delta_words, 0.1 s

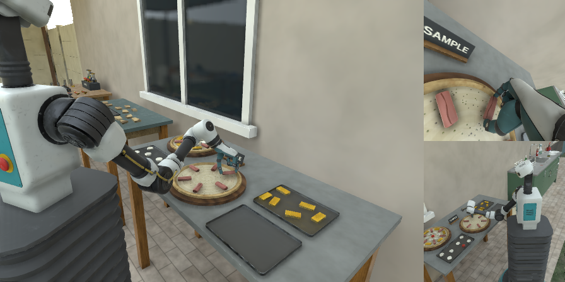R 75 530 1008, 3 99 -16, 98 0 17, 34, tips 15 14 125, 15 82 125, 7 44 68, -10 41 61, -21 40 55. Base. Camera 585, 0 36 93, 100 0 0

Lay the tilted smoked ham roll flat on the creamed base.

R near 1 tipaway 9 cw 1 tipleft 2 close 15t500505499i500496500m500500501r500500500l500500500 B500500500
